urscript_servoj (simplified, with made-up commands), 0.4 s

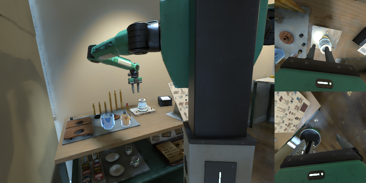R joints 123 69 -107 116 -74 98 -134, 479 -368 471, 0 0 -100, 0 -100 0, 110. L joints 83 56 -103 90 86 -72 66, 610 384 189, -1 0 -100, 52 -86 0, 34. Torso joints 746. Base. Camera -578 164 461, 96 17 -22, 16 -98 -7
right: servoj([2.1414, 1.2117, -1.8661, 2.0236, -1.2898, 1.7020, -2.3402])
right: rq_move(0)
left: servoj([1.4564, 0.9766, -1.7891, 1.5710, 1.5064, -1.2614, 1.1549])
left: rq_move(177)
set_torso([0.746])
set_base([0.000, 0.000, 0.0000])

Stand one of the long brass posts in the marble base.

right: servoj([2.1419, 1.2113, -1.8651, 2.0232, -1.2892, 1.7028, -2.3401])
left: servoj([1.5242, 1.0384, -1.7689, 1.4336, 1.5794, -1.3305, 0.9403])
set_base([0.000, 0.000, -0.0001])
